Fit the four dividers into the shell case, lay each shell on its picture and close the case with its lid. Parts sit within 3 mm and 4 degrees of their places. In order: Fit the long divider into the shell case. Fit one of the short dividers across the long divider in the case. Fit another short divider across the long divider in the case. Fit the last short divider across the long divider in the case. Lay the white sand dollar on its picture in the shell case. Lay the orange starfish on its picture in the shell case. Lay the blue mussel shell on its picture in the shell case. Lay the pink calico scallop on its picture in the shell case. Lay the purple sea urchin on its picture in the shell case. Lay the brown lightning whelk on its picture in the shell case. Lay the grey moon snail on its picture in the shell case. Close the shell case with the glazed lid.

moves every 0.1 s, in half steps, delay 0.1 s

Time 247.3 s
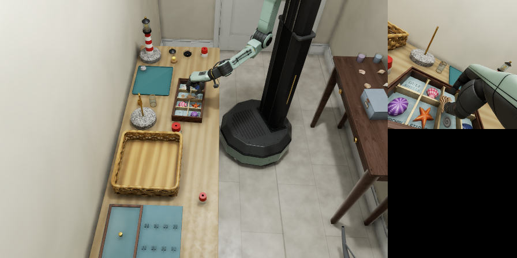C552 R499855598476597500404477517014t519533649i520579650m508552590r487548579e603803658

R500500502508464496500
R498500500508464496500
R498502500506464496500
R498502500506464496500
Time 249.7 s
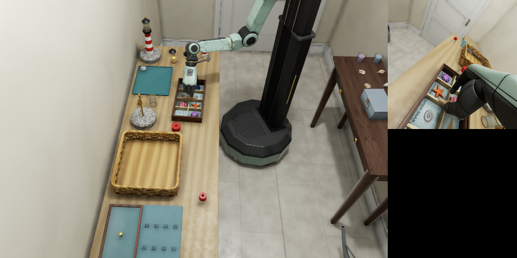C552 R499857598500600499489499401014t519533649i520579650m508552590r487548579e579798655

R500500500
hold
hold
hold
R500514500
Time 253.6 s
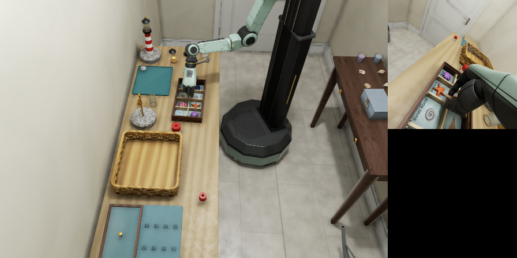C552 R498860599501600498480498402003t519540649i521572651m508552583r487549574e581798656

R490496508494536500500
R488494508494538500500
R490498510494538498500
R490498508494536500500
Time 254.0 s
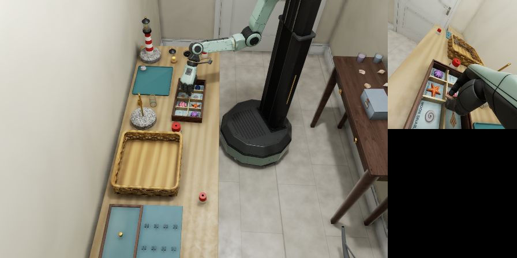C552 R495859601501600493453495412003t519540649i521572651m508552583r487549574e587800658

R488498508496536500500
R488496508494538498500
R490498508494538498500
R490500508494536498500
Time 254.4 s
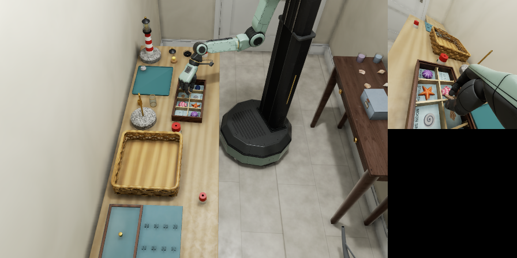C552 R493858602500599489430492429003t519540649i521572651m508552583r487549574e593802659

R490502508494536496500
R490500508494536496500
R490500508494536496500
R490502508494538496500
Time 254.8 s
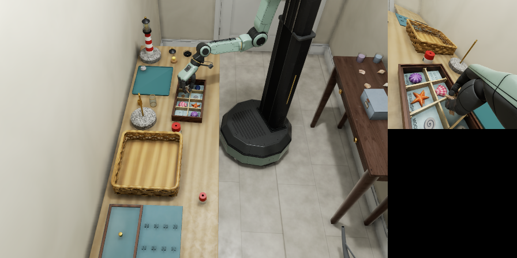C552 R490859604499599484411492455003t519540649i521572651m508552583r487549574e596802660

R490502508494538496500
R488504508494536496500
R488504508494536494500
R490504508494536494500
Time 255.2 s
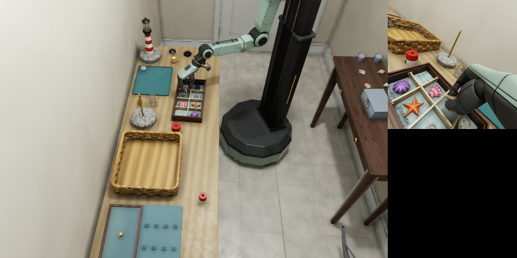C552 R488859606498598479402494479003t519540649i521572651m508552583r487549574e598802660

R490504508494536494500
R490506508494536494500
R490504506496532494500
R492502506496524496500
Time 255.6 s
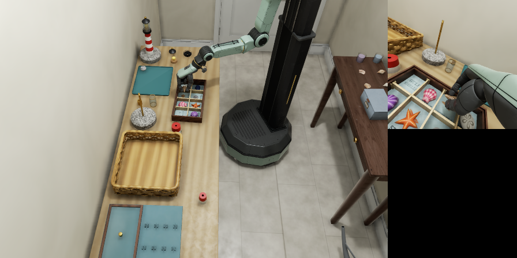C552 R486860607497597476400498506003t519540649i521572651m508552583r487549574e597802659

R496502504498516498500
hold
hold
R500500498
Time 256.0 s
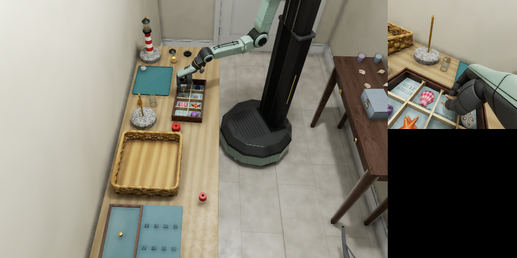C552 R485860608496597475401499513003t519540649i521572651m508552583r487549574e596802658

hold
hold
hold
R500518500
R498536498500500498500
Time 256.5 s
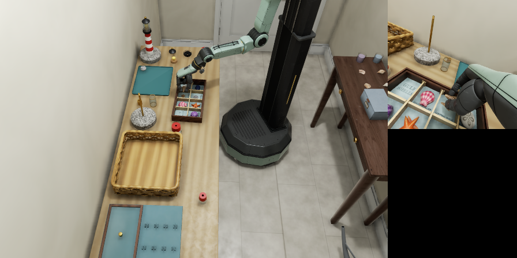C552 R485862608496597475401499513003t519540649i521572651m508552583r487549574e596802658

R498544498
R500544500
R502534500
R500520500
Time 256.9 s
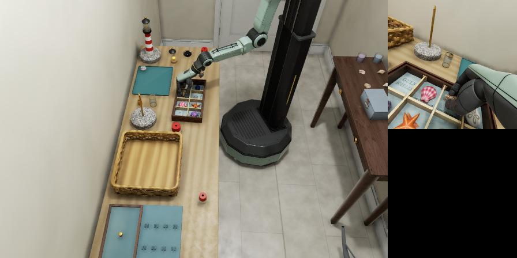C552 R485870607497597475401500513003t519540649i521572651m508552583r487549574e595802657

R500508500
R500504500
hold
hold
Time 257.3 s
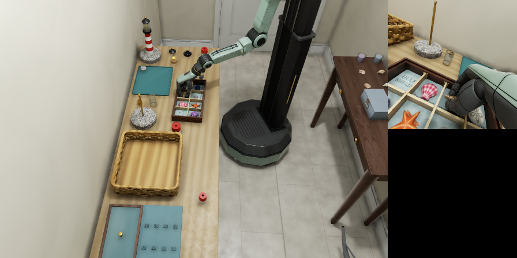C552 R485872607497597475401500513003t519540649i521572651m508552583r487549574e594802657

hold
Rt501503499i500497499
Rt501500500i500499500
Rt500499500i500501500
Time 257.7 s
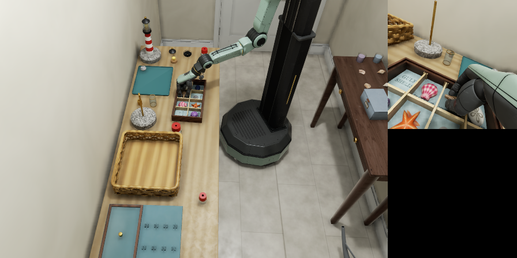C552 R485872607496597475401500513004t520539649i521572651m508552583r487549574e594802657

hold
R500494500t500499500i500501500
R500480500
R500464502
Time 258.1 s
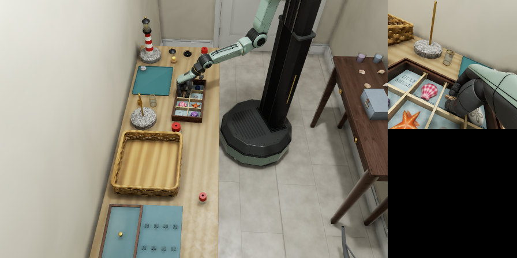C552 R485871607496597475401500513005t520538649i521573651m508552583r487549574e595802657

R502448506t500501500m500500503r500499503
R502450516t500502499i500500499m500499504r500499504
R505468528i500499499r500499504
R505486528t500501500m500500503r500500503
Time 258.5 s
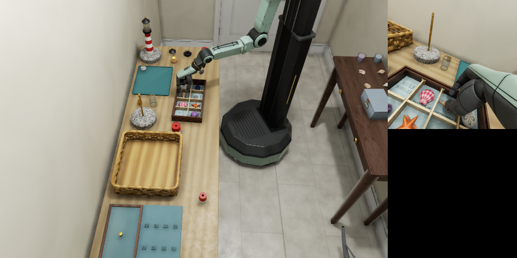C552 R485860611496597475401500513003t520540648i521573650m508551587r487548578e597802659

R500494514
Rm499501502
R500502500
Ri500499500
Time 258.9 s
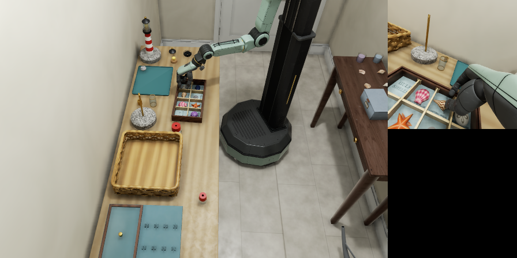C552 R486859613497597475401500513003t520540649i521573650m508552589r487548579e598802660

Rm500500501
hold
R500500500
hold
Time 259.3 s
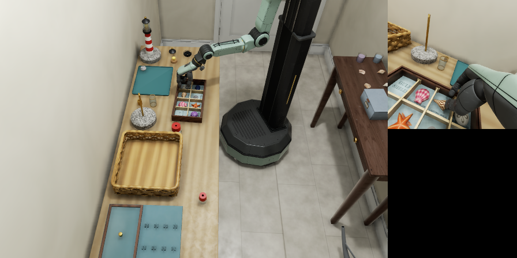C552 R486859613497597475401500513003t520540649i521572650m508552590r487548579e598802660

R498488500
R496466504500502502500
R484444518500506508500
R469430537498512518500
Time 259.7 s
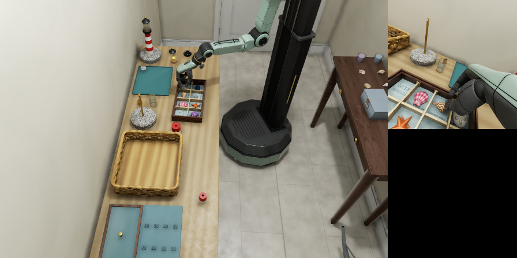C552 R483850615491596475401495516003t520540649i521572650m508552590r487548579e598802660

R457426549496516522500
R453426551498516524500
R449426553500516522500
R447430555500516518500
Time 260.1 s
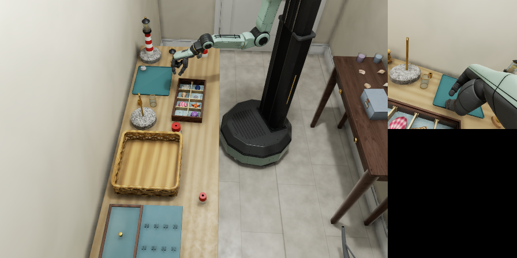C552 R473835626474593476406481527003t520540649i521572650m508552590r487548579e598802661

R443434557502516514500
R441438557504516512500
R439440559506516508500
R437444561508516502500
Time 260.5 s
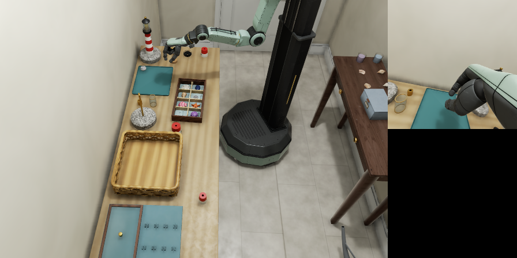C552 R459821639463591482412472537003t520540649i521572650m508552590r487548579e590801660

R433446563510516496500
R431448563510514490500
R431456561510514482500
R435466557509512474500
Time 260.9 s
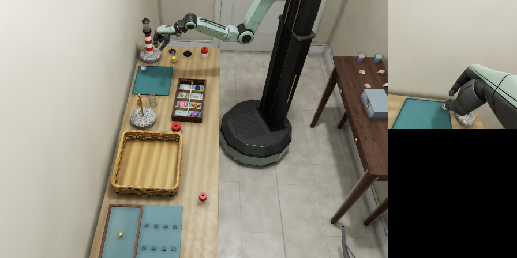C552 R443809655472596493414478546003t520540649i521572650m508552590r487548579e570795659

R439474553509510470500
R443482549507510468500
R451486543505508470500
R465488531506504476500
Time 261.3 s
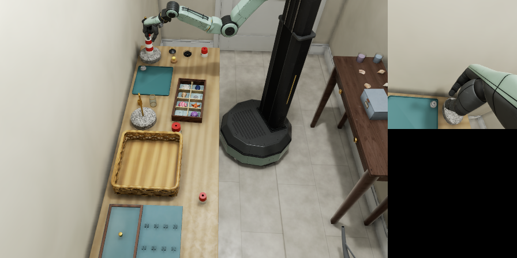C552 R433806665493600498414495550003t520540649i521572650m508552590r487548579e546780660

R478490518504502484500
R492494508502502494500
hold
hold
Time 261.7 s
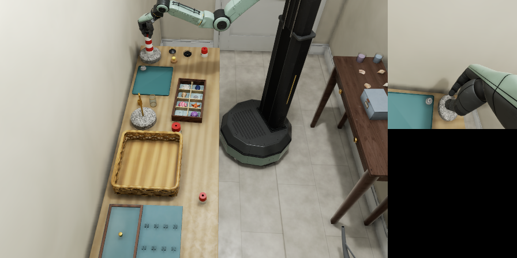C552 R430805667500600500414500552003t520540649i521572650m508552590r487548579e540775661

hold
hold
R498502500
R498504500
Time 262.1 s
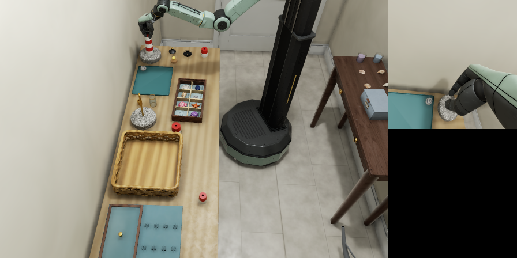C552 R430805667500600500414500552003t520540649i521572650m508552590r487548579e540775660

hold
hold
hold
R500506500
R500516500e500514500
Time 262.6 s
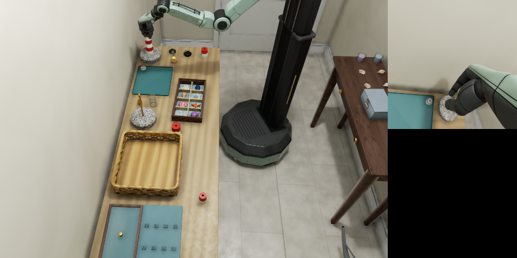C552 R430805667500600500414500552003t520540649i521572650m508552590r487548579e540775661

R500528500e498530500
R500540500e498540500
R500548500e500542500
R500552500e502542500
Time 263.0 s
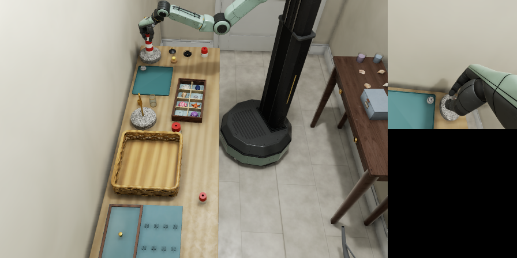C552 R430816667500600500414500552003t520540649i521572650m508552590r487548579e540783661

R500546500e502540500
R500538500e500538500
R500536500e500538500
R500536498e498538500
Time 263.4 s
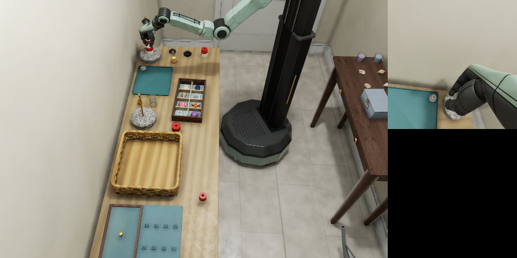C552 R430825667500600500414500552003t520540649i521572650m508552590r487548579e541792661

R500538498e500540500
R500540500e500540500
R502540500e500540500
R502540500e500540500
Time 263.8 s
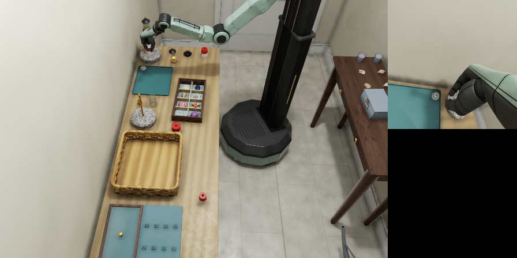C552 R430833667500600500414500552003t520540649i521572650m508552590r487548579e541801660

R500538500e498538500
R500538500e498538500
R500540500e500540500
R500542500e500540500
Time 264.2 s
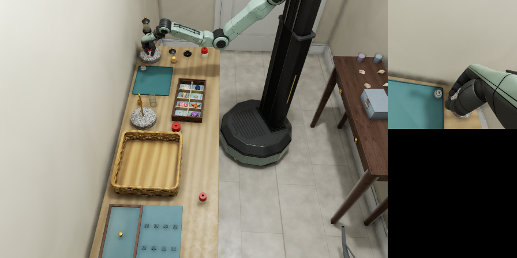C552 R430841667500600500414500552003t520540649i521572650m508552590r487548579e541810660

R500538500e498538500
R500530500e496536500
R500516500e496526500
R500506500
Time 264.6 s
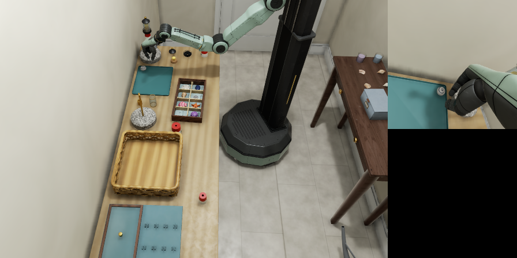C552 R430848667500600500414500552003t520540649i521572650m508552590r487548579e540817660

hold
hold
hold
hold
R482510500498502496500t500499500i500502500
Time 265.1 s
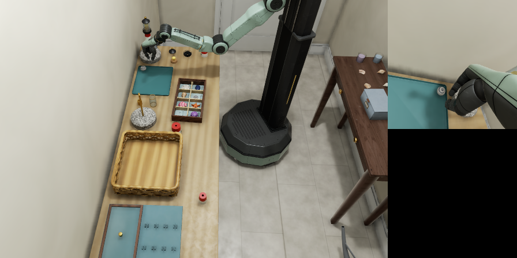C552 R430847667500600500414500552003t520540649i521572650m508552590r487548579e540817660

R464522503494506494500t500495500i499506500
R462538503494506492500t500492500i499509500
R468556503494504488500t500489500i499510500
R478556500496504490500t500489500i499511500
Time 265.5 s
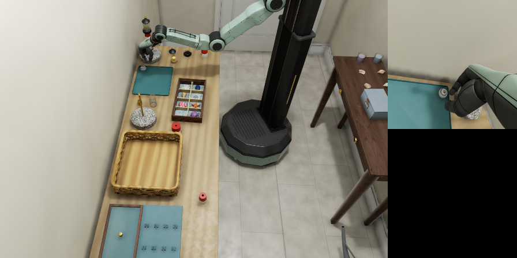C552 R424854667506600496416507554012t520534649i521578650m508552590r487548579e532809661

R492548500t500489500i499511500
R500534500t500489500i499511500
R502516500t500489500i500511500
R500504500t500489500i500511500
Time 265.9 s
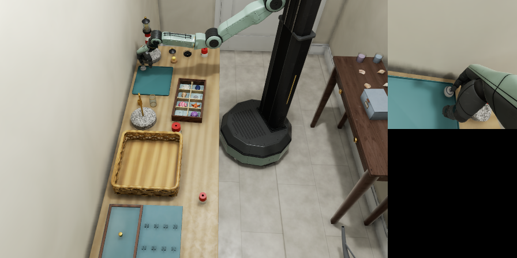C552 R422863668509599495417511555036t520519649i520594650m508552590r487548579e530807661

Rt500489500i500511500
Rt500488500i500511500
Rt500488500i500511500
Rt500489500i500510500
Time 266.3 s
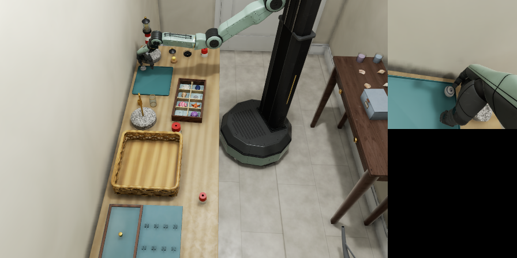C552 R422863668509599495417510555055t520506649i520607650m508552590r487548579e530807661

Rt500489499i500510499
Rt500490499i500510499
Rt500490498i500509498
hold
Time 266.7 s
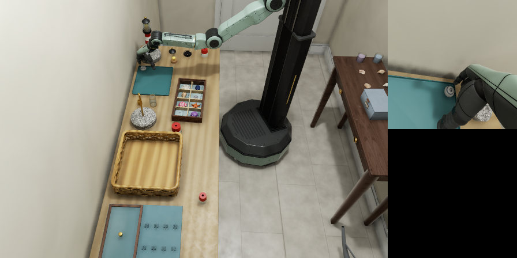C552 R422863668509599495417510555078t519490648i520622649m508552590r487548579e531807661

hold
R502500500t500499500i500501500
hold
R500500500
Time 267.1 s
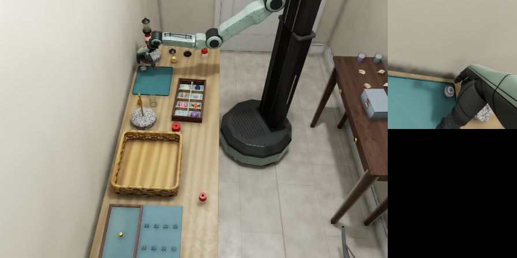C552 R422863668509599495417510555083t519487647i520625648m508552590r487548579e531807661

hold
hold
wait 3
R498512502
R496526504
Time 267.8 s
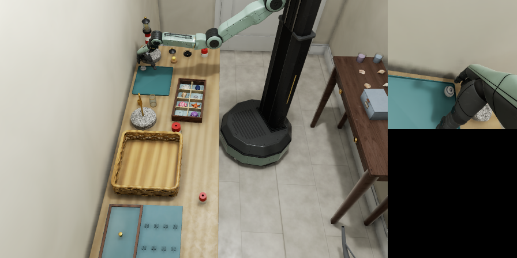C552 R422864668509599495417510555082t519487647i520625648m508552590r487548579e530807661

R496532502
R498532502500498502500
R500528500
R502520500
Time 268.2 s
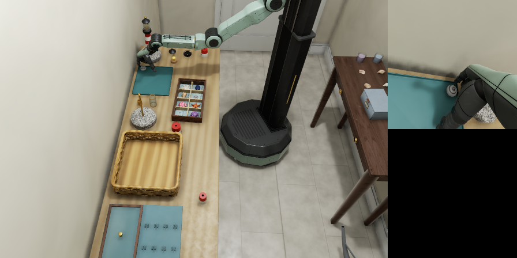C552 R421870668508600495417510555082t519487647i520625648m508552590r487548579e530807662

R506508498
R512502496
R514500492
R514500492
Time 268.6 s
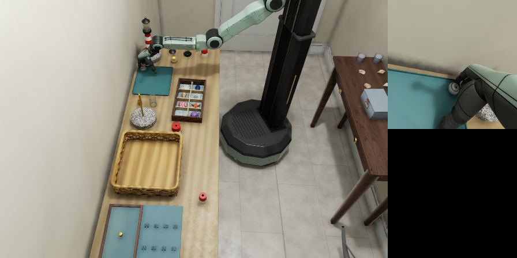C552 R423872667508600495417510555082t519487647i520625648m508552590r487548579e532809661

R514502494
R512500494
R506488496
R500474500
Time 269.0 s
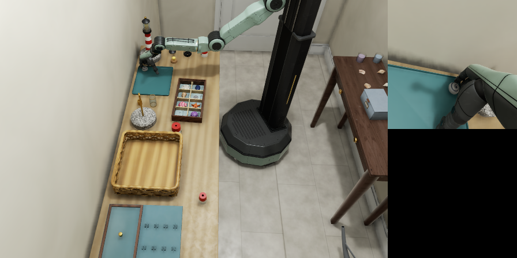C552 R426872666508600495417510555082t519487647i520625648m508552590r487548579e535812661

R500466500
R502468500
R502480498
hold
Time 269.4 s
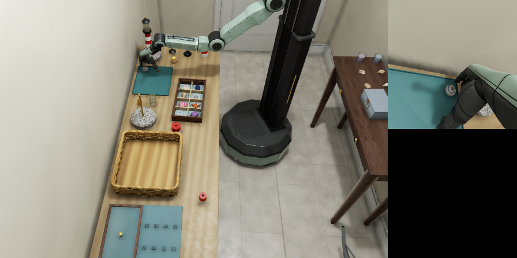C552 R426865666508600495417509555082t519487647i520625648m508552590r487548579e535812661

hold
hold
R502482504500502502500
R504460508502506504500
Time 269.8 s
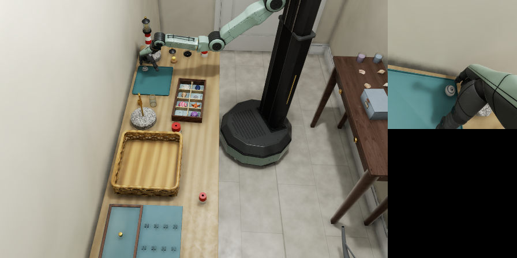C552 R426863666507600495417509555082t519487647i520625648m508552590r487548579e535812661

R508438510502508506500
R510424512502508506500
R510416516504510506500
R512414518504512504500
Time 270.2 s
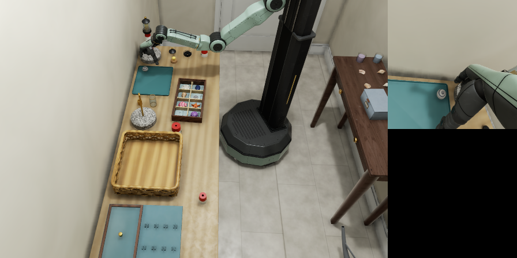C552 R428847669502600497421503561082t519487647i520625648m508552590r487548579e536813661

R512414518504512502500
R510420518504512500500
R508438514504510500500
R506458510504508500500
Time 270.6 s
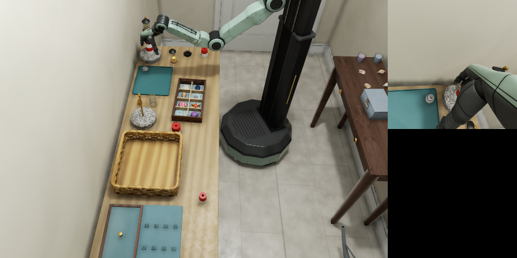C552 R430829673499600500427500568082t519487647i520625648m508552590r487548579e533810660

R504480506
R500494502
hold
hold
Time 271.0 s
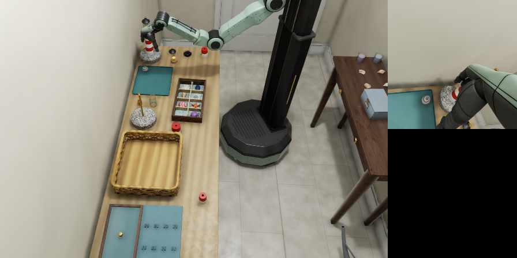C552 R430827674500600500427500569082t519487647i520625648m508552590r487548579e532809660

hold
R500510500e498510500
R500524500e498526500
R500540500e500538500
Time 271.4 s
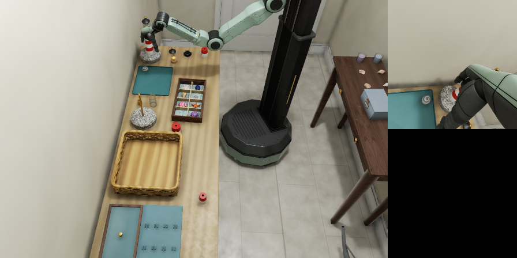C552 R430831674500600500427500569082t519487647i520625648m508552590r487548579e532812660

R500550500e502544500
R500552500e502544500
R502544500e500542500
R502538500e500540500
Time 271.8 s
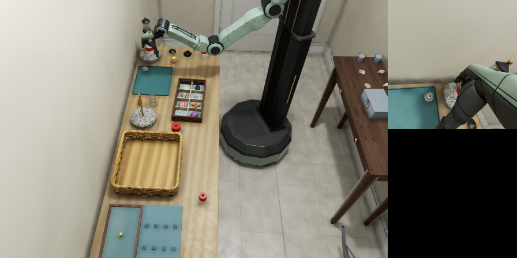C552 R430841674500600500427500569082t519487647i520625648m508552590r487548579e533821660

R500540500e500538500
R500534500e498534500
R500520500e494528500
hold
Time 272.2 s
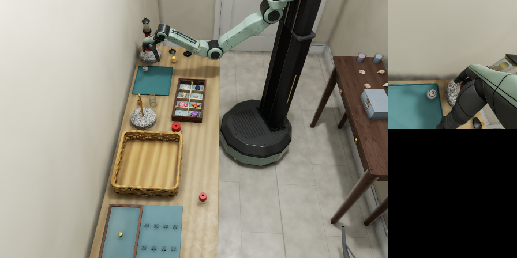C552 R430848674500600500427500569082t519487647i520625648m508552590r487548579e532829660

hold
hold
hold
R498504500t500502501
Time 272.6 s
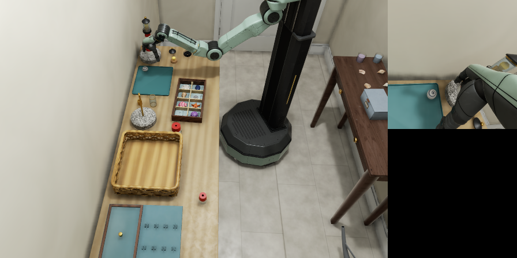C552 R430847674500600500427500569082t519487647i520625648m508552590r487548579e532829660

R486518500500504500500t500509501i500496501
R474534501500510500500t500512501i500493501
R464554501500514500500t500512500i500491501
R458568501500514500500t500511500i500491500
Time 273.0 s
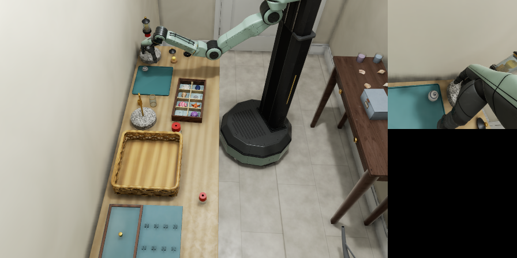C552 R425854674500600500432500573066t520499649i520617650m508552590r487548579e530826660

R464562501500512500500t500510500i500490500
R476544500500508502500t500511500i500490500
R488524500t500511500i500490500
R496508500500502502500t500511500i500490500
